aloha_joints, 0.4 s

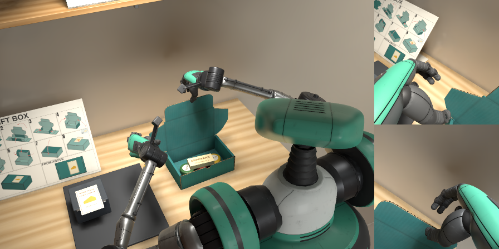R joints 87 18 -65 89 31 -85 59, 624 -2 1170, 34 -1 -94, 94 0 34, 34, tips 15 23 125, 23 71 125, 6 72 125, -10 40 66, -22 39 60. L joints 33 51 -30 122 19 -64 113, 573 190 1068, 59 -57 -58, -71 -71 -2, 60, tips 15 -9 124, 24 -84 126, 6 -84 126, -10 -40 66, -22 -39 60. Torso joints 298. Base. Camera -410 470 1912, 72 -32 -61, -43 -90 -4
[0.573, 0.897, -0.516, 2.133, 0.333, -1.126, 1.967, 0.62, 0.015, -0.009, 0.124, 0.024, -0.084, 0.126, 0.006, -0.084, 0.126, -0.010, -0.040, 0.066, -0.022, -0.039, 0.060, 1.523, 0.318, -1.140, 1.553, 0.539, -1.490, 1.036, 0.35, 0.015, 0.023, 0.125, 0.023, 0.071, 0.125, 0.006, 0.072, 0.125, -0.010, 0.040, 0.066, -0.022, 0.039, 0.060, 0.298, 0.000, 0.000, 0.000]

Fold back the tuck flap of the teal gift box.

[0.572, 0.899, -0.515, 2.134, 0.335, -1.125, 1.968, 0.62, 0.015, -0.009, 0.124, 0.024, -0.084, 0.126, 0.006, -0.084, 0.126, -0.010, -0.040, 0.066, -0.021, -0.039, 0.059, 1.454, 0.332, -1.170, 1.580, 0.485, -1.449, 1.071, 0.16, 0.016, 0.037, 0.122, 0.023, 0.064, 0.124, 0.006, 0.063, 0.123, -0.010, 0.040, 0.064, -0.021, 0.039, 0.058, 0.298, 0.000, 0.000, 0.000]
